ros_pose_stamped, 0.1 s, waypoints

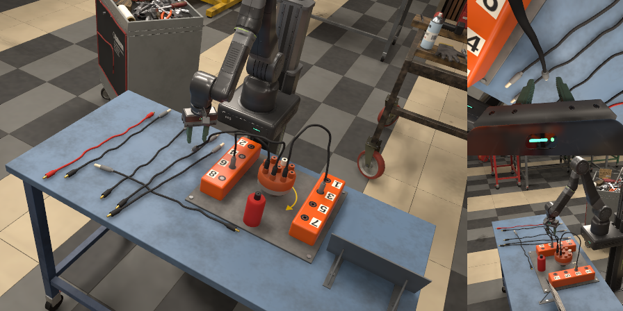R 445 -59 78, -4 -3 -100, 73 -69 -1, 44. Base. Camera 1569 529 1028, -73 -29 -62, -46 88 14
pose: {position: {x: 0.4452, y: -0.0590, z: 0.0780}, orientation: {x: 0.918, y: 0.395, z: -0.025, w: 0.007}}
gripper: {position: 0.0442}
base: {forward: 0.0000, left: 0.0000, turn_left: 0.000}

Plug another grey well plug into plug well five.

pose: {position: {x: 0.4446, y: -0.0602, z: 0.0480}, orientation: {x: 0.918, y: 0.395, z: -0.030, w: 0.012}}
gripper: {position: 0.0282}
base: {forward: -0.0001, left: -0.0003, turn_left: 0.000}
